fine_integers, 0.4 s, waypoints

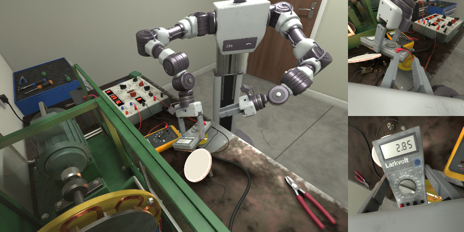R 635 -295 109, 49 10 -86, -50 -78 -38, 87. L 566 -176 163, -12 -92 -37, -96 20 -21, 30. Camera 1199 -296 676, -78 -9 -62, -3 99 -11
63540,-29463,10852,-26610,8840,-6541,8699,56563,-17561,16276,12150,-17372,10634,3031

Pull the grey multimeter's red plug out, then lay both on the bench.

62885,-27640,10733,-25908,7682,-6484,7759,57246,-20654,15126,12066,-17972,10404,3031
